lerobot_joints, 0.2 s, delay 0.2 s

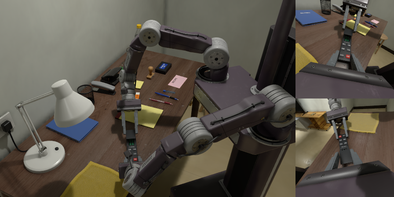R joints 28 69 92 63 57 21, 454 -176 53, 18 75 -63, 97 -24 0, 42. L joints -2 94 45 60 73 43, 484 -45 18, -20 -82 -54, -97 24 0, 43. Torso joints 672. Camera 679 677 918, -27 -75 -61, -94 33 1
{"right_j1.pos": 28.3, "right_j2.pos": 69.4, "right_j3.pos": 92.4, "right_j4.pos": 63.1, "right_j5.pos": 57.3, "right_j6.pos": 20.7, "right_grip.pos": 38, "left_j1.pos": -2.2, "left_j2.pos": 93.7, "left_j3.pos": 44.8, "left_j4.pos": 59.5, "left_j5.pos": 72.8, "left_j6.pos": 43.0, "left_grip.pos": 39, "t1.pos": 671.6}

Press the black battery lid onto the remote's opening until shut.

{"right_j1.pos": 25.4, "right_j2.pos": 71.5, "right_j3.pos": 91.9, "right_j4.pos": 66.2, "right_j5.pos": 56.1, "right_j6.pos": 20.0, "right_grip.pos": 34, "left_j1.pos": -2.3, "left_j2.pos": 93.6, "left_j3.pos": 44.9, "left_j4.pos": 59.5, "left_j5.pos": 72.8, "left_j6.pos": 43.0, "left_grip.pos": 34, "t1.pos": 671.6}
